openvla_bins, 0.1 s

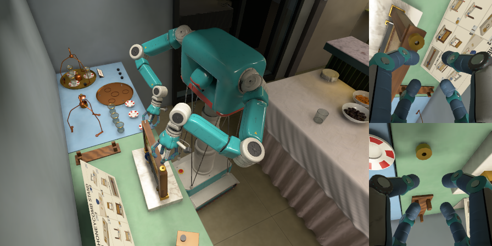R -216 5 1469, -34 89 30, -11 28 -95, 40, tips 0 -26 123, 27 0 123, 0 27 123, -27 0 123. L -90 137 971, -35 79 50, 12 57 -81, 40, tips 0 27 123, 27 0 123, 0 -27 123, -26 0 123. Base. Camera 1160, 4 -70 -71

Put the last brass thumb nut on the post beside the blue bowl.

128 130 131 127 127 128 80 128 128 128 128 128 128 128 128 128 128 128 128 128 128 128 128 128 128 81 128 128 128 128 128 128 128 128 128 128 128 128 128 128 128
